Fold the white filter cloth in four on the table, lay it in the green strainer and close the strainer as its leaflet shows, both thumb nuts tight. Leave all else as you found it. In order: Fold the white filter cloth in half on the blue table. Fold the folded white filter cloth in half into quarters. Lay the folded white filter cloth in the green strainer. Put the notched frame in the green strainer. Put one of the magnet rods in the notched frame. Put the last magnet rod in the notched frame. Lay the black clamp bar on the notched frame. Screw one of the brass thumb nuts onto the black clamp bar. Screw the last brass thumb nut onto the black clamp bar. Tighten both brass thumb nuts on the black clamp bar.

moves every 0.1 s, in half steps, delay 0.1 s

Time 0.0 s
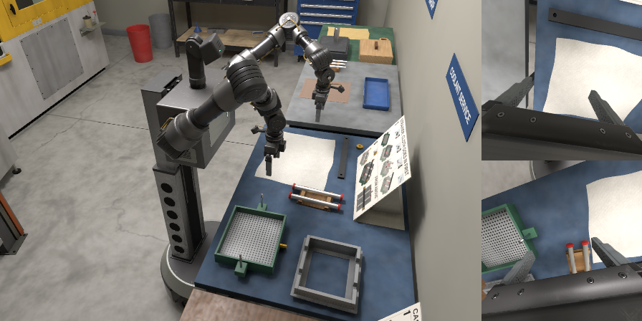C539 R531740532500600500535500594110e505627493 L596744634500600500465500406110e559650677

hold
R500496500 L500496500
R500488500e500488500 L500488500e500488500
R500474500e500474500 L500474500e500474500
R498462501e500462500 L499462498e500462500
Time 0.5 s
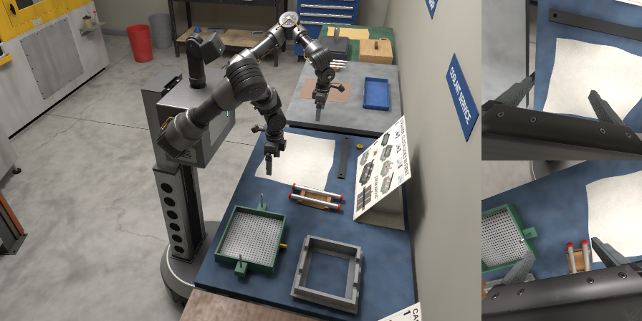C539 R531738532500600500535500594110e505626493 L596743634500600500465500406110e559649677

R497452499e497456499 L497452499e498456501
R499446498e495450499 L498444501e496450500
R500450500e497452499 L500448500e497452499
R500456500e500456500 L500454500e500456500
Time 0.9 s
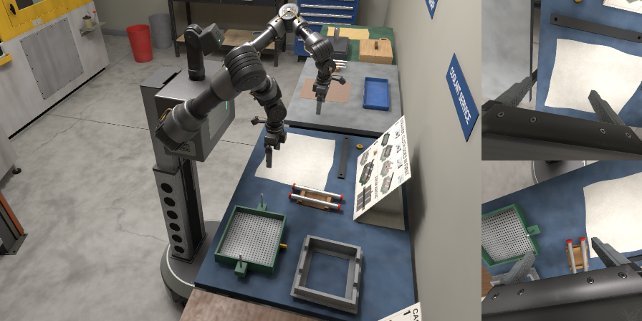C539 R531728532500600500535500594110e504617492 L596732634500600500465500406110e559640677

R500456500e500456500 L500458500e502458499
R500456500e500456500 L500458500e500456500
R500456500e500456500 L500456500e500456500
R500456500e500456500 L499454498e500456500
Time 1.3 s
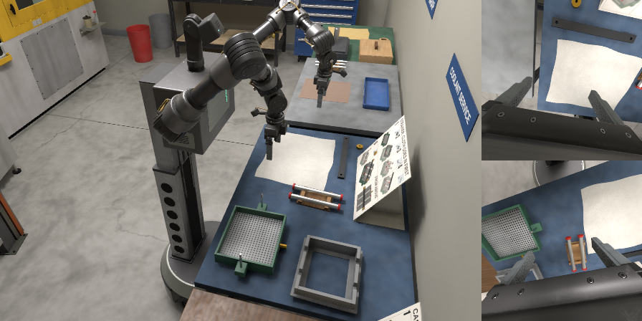C539 R531719532500600500535500594110e504608492 L596724634500600500465500406110e559631677

R500456500e500456500 L499456498e500456500
R500456500e500456500 L500456500e500456500
R500458500e502458499 L500458500e500456500
R500458500e502458499 L500458500e500458500
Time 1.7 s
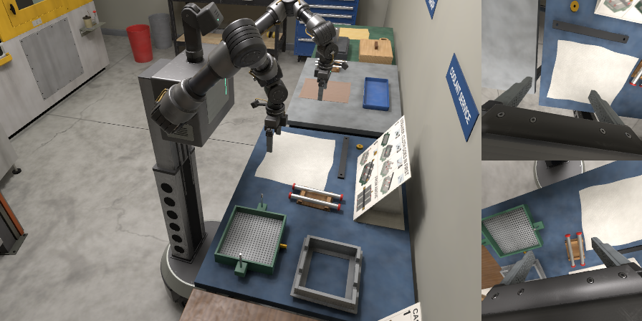C539 R531710532500600500535500594110e504599492 L596714634500600500465500406110e559622677

R498456501e500456500 L500456500e500456500
R499456498e500456500 L500456500e500456500
R499460498e503458501 L500458500e502458499
R500468500e508462502 L500468500e504462500
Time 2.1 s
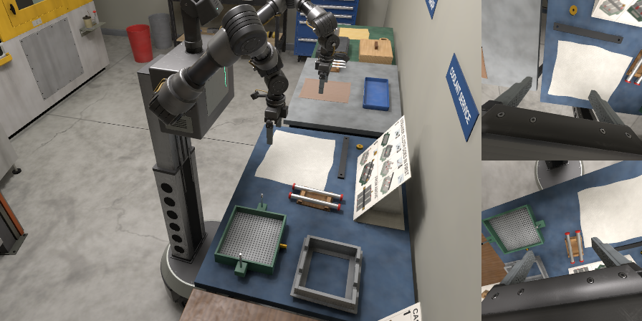C539 R531701532500600500535500594110e504590492 L596706634500600500465500406110e559613677

R500480500e508474502 L500480500e504474500
hold
hold
hold
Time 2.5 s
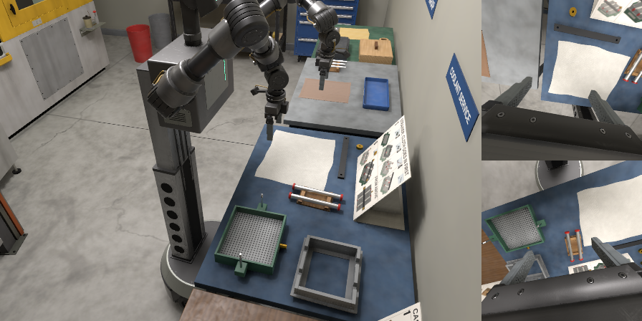C539 R531698532500600500535500594110e506585493 L596702634500600500465500406110e559607677

hold
hold
hold
hold
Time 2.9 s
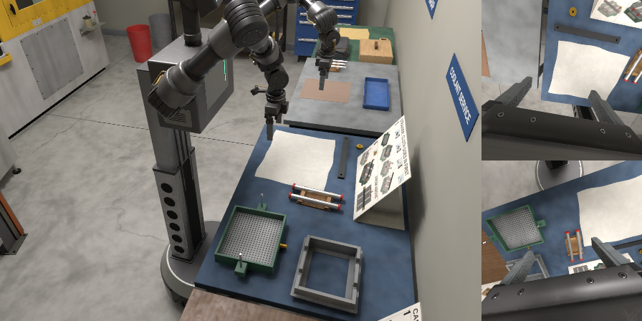C539 R531698532500600500535500594110e505585493 L596702634500600500465500406110e559608677

L500498507
L501496518499498498500
R498498501 L503494531
L503492543500498496500
L502494553500498496500e472496538
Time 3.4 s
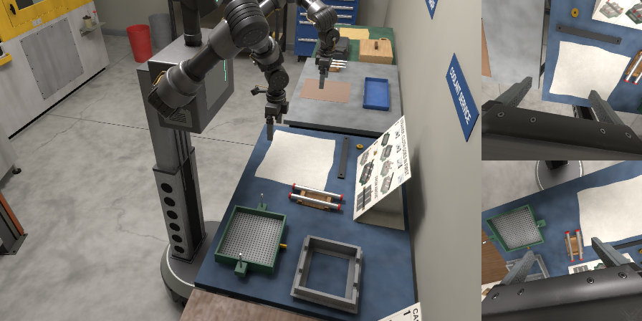C539 R531698532500600500535500594110e505585493 L596702637501600499466500406110e558608680

L500496561497498495500e465498547
L496498568495496496500e460504554
L492500572495496496500e456512559
L486508577495498496500e452520564
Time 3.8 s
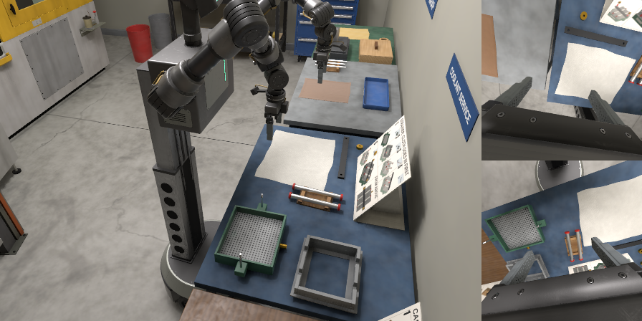C539 R531697532500600500535500594110e505584493 L597701649504600497468499405110e551608690

L478516576493500497500e449528566
L473526572491500496500e446538570
L468536564489502497500e445548568
L462548553487506498500e446560565
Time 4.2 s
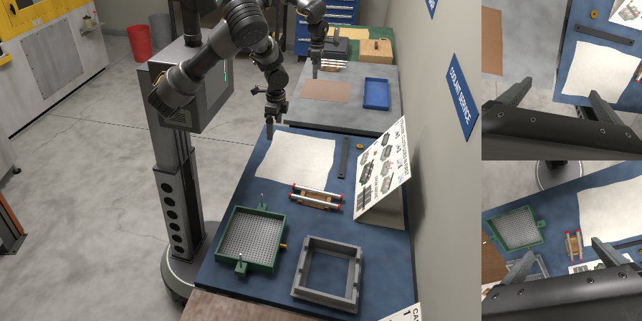C539 R531698532500600500535500594110e505585493 L593704664507599492468495405110e541614703

L458560539486512499500e450574561
L451574520484516500500e457586552
L448586499482524501500e461598547
L447592474481532500500e473606533
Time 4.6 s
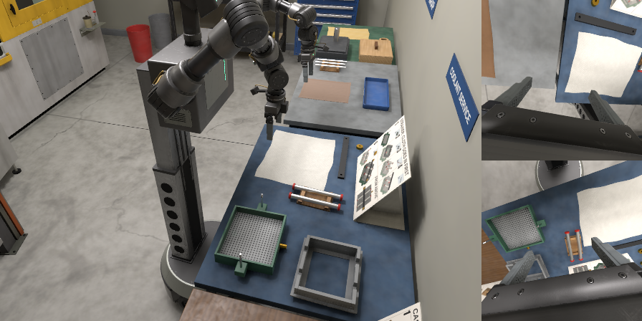C539 R531697532500600500535500594110e505584493 L584716673506598481461485409110e530629716

L446596449480540498500e483612522
L445598424479548496500e497622507
L445594398478556495500e511624491
L443588378477564493500e525622476
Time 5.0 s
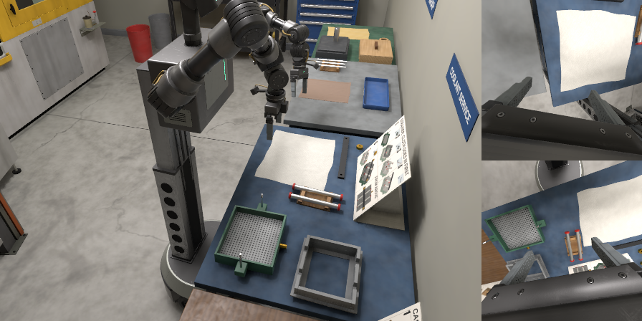C539 R531697533500600500535500594110e506584493 L573735663500594466438473426110e526652721

L446572357476572487500e541614459
L443560348476578484500e551604446
L445544344476580480500e561592431
L443530343477584477500e571578417
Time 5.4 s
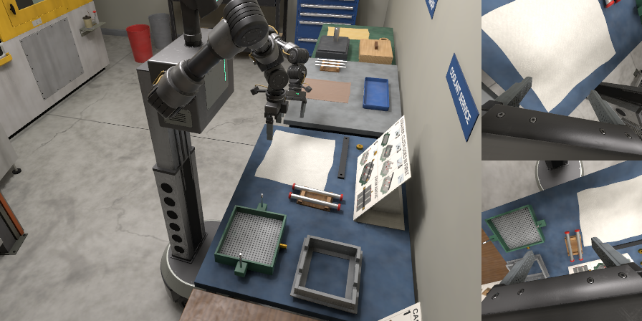C539 R531697533500600500535500594110e505584493 L562751636487588454409471470110e533676714

L442518350476588472500e578560408
L441510360479590469500e583544398
L441502375480592467500e584526391
L446498395484590465500e582506388
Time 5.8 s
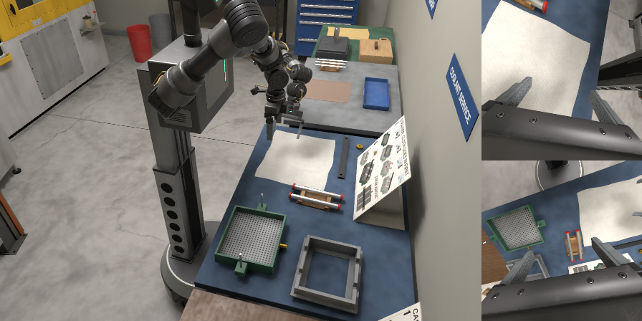C539 R531698532500600500535500594110e505585493 L550756605473584452406489534110e549689695

L449496412485592464500e580490384
L456494431489590462500e573478386
L463494447492586463500e565464388
L473496463494582464500e558454390
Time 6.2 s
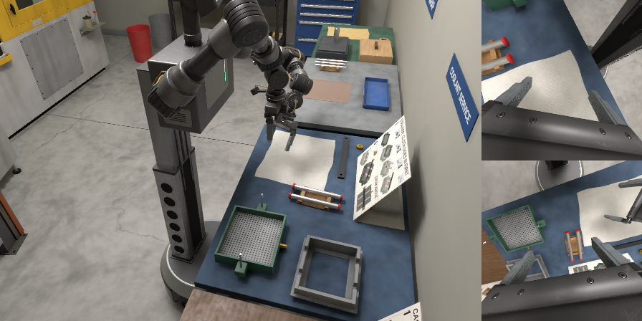C539 R531698532500600500535500594110e505584493 L540756586467587464446515583110e565688672

L484498477497580464500e549446396
L497498490501574467500e541440405
L504498500504570467500e532438410
L512498504506564468500e526438416
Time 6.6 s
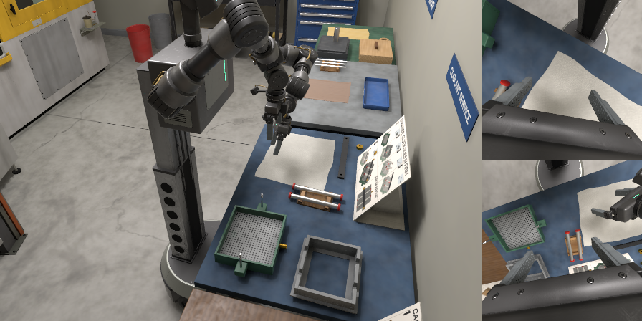C539 R531697532500600500535500594110e505584493 L536755581474594479505523597110e576678651

L517496509507558473500e518440426
L522494513509550476500e513442436
L523494514510544478500e510446443
L524494513509538480500e505454450
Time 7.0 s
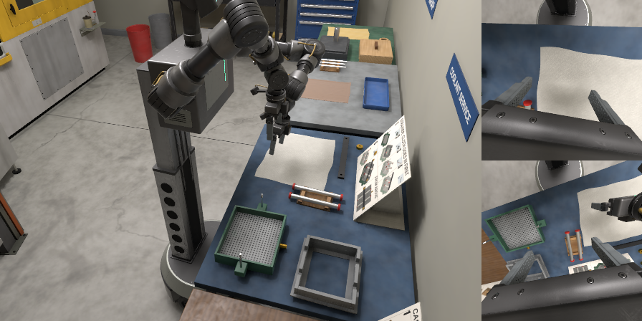C539 R531697532500600500535500594110e505584493 L539755582487599492548514587110e580666636

L522494513507532484500e503464466
R500500500 L518494510506524487500e501472471
L514496508505516492500e499478479
L509498504504510495500e501486486
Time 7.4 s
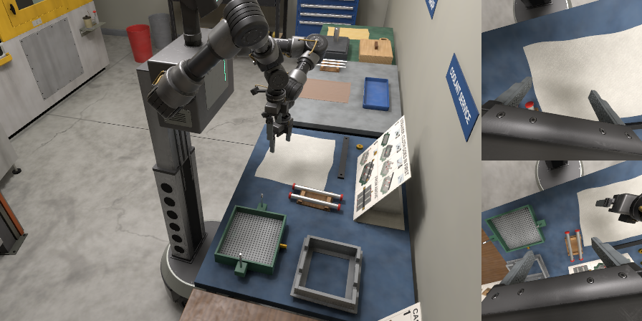C539 R531698532500600500535500594110e505584493 L544754585498600498568503573110e580658628

hold
hold
hold
B500500503
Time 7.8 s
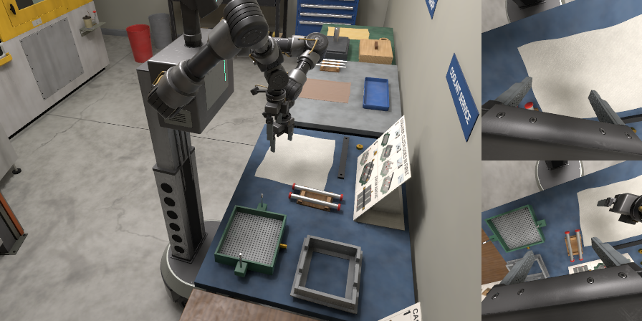C539 R531698532500600500535500594110e505585493 L545753585500600500571500570110e580656626

B502500513
B504500529
R502500503 L501500502 B505500545
B506500558
